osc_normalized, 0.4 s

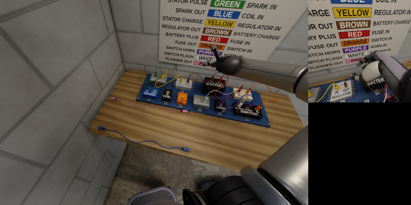R 602 -415 233, 68 34 -65, 44 -90 0, 15, tips 13 20 104, 13 58 105, 5 37 62, -8 34 55. Base. Head -14 52. Camera 124 -21 616, 60 -15 -78, -25 -97 0

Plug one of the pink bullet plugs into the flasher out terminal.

[0.064, 0.604, -0.121, -0.009, 0.041, 0.178, 0.63, 0.000, 0.000, 0.000, 0.000, 0.000, 0.000, 0.000, 0.000, 0.000, 0.000, 0.000, 0.000, 0.000, 0.000, 0.000, 0.000, 0.000]
